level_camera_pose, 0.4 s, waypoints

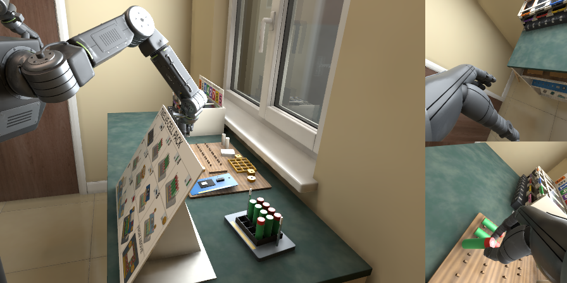R -93 427 1058, -3 100 -1, -28 0 96, 7, tips 13 24 105, 13 51 105, 6 37 59, -8 34 53, -18 33 48. L -677 152 1160, 0 100 0, -28 0 -96, 81, tips 13 10 103, 18 -89 104, 3 -90 105, -11 -90 102, -24 -88 86. Base. Camera 500, 2 38 93, 100 -6 0
R477607514497600499472500596007t500500500i500500500m500500500r500500500l500500500 L331538540500600500472500404081t500500500i500500500m500500500r500500500l500500500 B500500500

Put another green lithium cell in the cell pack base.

R477601515477597496482500598000t501504499i501496499
